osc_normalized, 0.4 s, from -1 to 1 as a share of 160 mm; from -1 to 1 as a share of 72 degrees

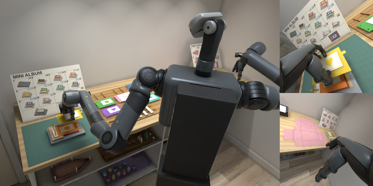R 538 -282 338, 0 0 -100, 100 0 0, 96, tips 17 -13 122, 29 106 123, 6 107 125, -18 107 121. L 114 666 95, 0 0 -100, -60 -80 0, 30, tips 17 -14 109, 27 -78 109, 6 -45 63, -14 -43 56. Base. Camera -700 115 847, 84 15 -52, 21 -97 7

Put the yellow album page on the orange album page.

[0.000, 0.000, 0.000, 0.000, 0.000, 0.000, -1.00, 0.000, 0.000, 0.000, 0.000, 0.000, 0.000, 0.000, 0.000, 0.000, 0.000, 0.000, 0.000, -0.203, 0.180, 0.003, 0.004, -0.001, -0.001, 0.69, 0.000, 0.000, 0.000, 0.000, 0.000, 0.000, 0.000, 0.000, 0.000, 0.000, 0.000, 0.000, 0.000, 0.000, 0.000]
